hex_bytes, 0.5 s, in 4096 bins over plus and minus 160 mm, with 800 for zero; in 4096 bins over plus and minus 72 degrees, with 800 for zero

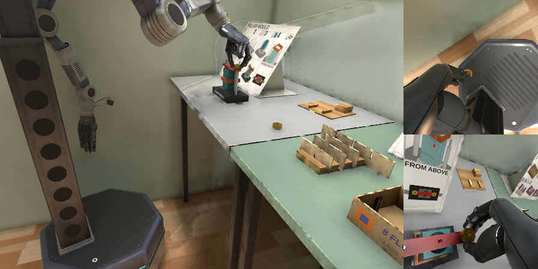R 132 171 951, 0 100 0, 94 0 -34, 17, tips 10 31 123, 24 63 125, 6 65 125, -10 43 56, -22 42 51. L -480 545 1007, 26 69 -68, 40 -72 -57, 96, tips 15 12 123, 21 -106 124, 4 -106 125, -13 -107 122, -28 -104 102. Base. Camera 1109, 1 43 90, 100 -1 0

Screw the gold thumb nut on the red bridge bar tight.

8097FF8098008079AAFB57FD8037FE7FB7FB7FC7FC7F87F98008008008008008008037FC7FE800800800000800800800800800800800800800800800800800800800800800800
